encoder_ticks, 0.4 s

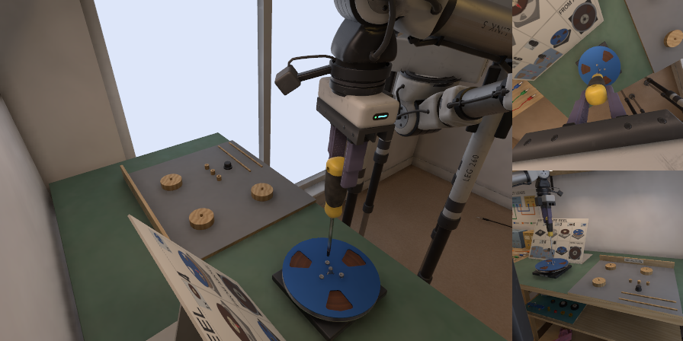R joints -52 119 72 90 60 106 -9, 714 -4 281, 0 0 -100, -61 -79 0, 31. Torso joints 548. Camera 1074 124 520, -66 -52 -55, -61 79 -1
1457,3400,2871,3070,2730,3249,1943,31,548

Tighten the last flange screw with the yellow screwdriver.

1431,3405,2863,3087,2721,3246,1322,22,548
